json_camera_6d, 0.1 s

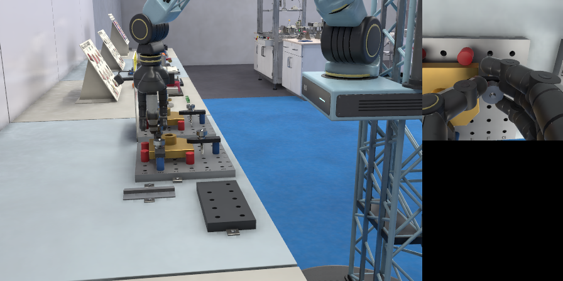R -169 -48 1428, 0 94 34, -10 -34 93, 14, tips 0 -19 174, 30 -6 172, 0 18 178, -30 15 179. Base. Camera 427, -1 -96 -27
{"arm": {"position": [-0.169, -0.048, 1.428], "rotation": [-0.995, 0.034, -0.095, -0.101, -0.342, 0.934], "gripper": 0.014, "thumb": [0.000, -0.019, 0.174], "index": [0.030, -0.006, 0.172], "middle": [0.000, 0.018, 0.178], "ring": [-0.030, 0.015, 0.179]}, "base": [0.000, 0.000, 0.000]}

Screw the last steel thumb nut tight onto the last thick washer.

{"arm": {"position": [-0.163, -0.047, 1.431], "rotation": [-0.982, -0.036, 0.187, 0.188, -0.337, 0.922], "gripper": 0.001, "thumb": [0.000, 0.001, 0.165], "index": [0.030, -0.006, 0.172], "middle": [0.000, 0.006, 0.173], "ring": [-0.030, -0.002, 0.173]}, "base": [0.000, 0.000, 0.001]}
